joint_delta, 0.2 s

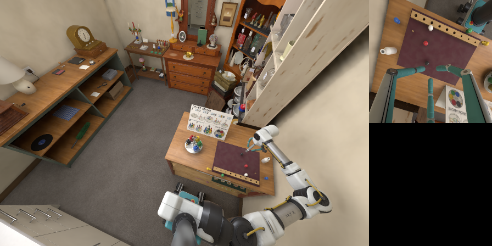R joints 82 56 -88 98 85 -86 -43, 592 -342 1027, -1 1 -100, 9 100 0, 35, tips 0 -24 199, 21 12 200, -20 12 199. Torso joints 491. Base. Camera 43 16 2003, 51 21 -84, 37 -93 -1

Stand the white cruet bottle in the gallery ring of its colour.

R469516494399489545268499t500500500i499499500m500499500 T503 B500500500
